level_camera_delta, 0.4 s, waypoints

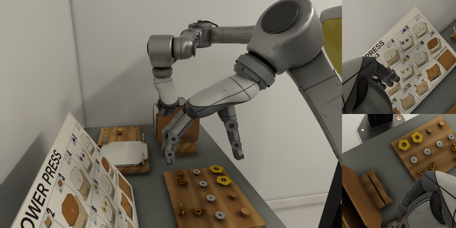R -25 254 770, -30 74 61, 47 67 -58, 3, tips 16 37 134, 17 65 135, 6 47 80, -11 43 71. L 64 197 356, 0 100 0, 100 0 5, 104, tips 9 10 133, 25 -112 135, 6 -113 135, -11 -113 131. Base. Camera 454, 1 33 94, 100 -2 0

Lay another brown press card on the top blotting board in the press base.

R516468518478531466499t500500500i500501500m500500500r500500499 B500500500
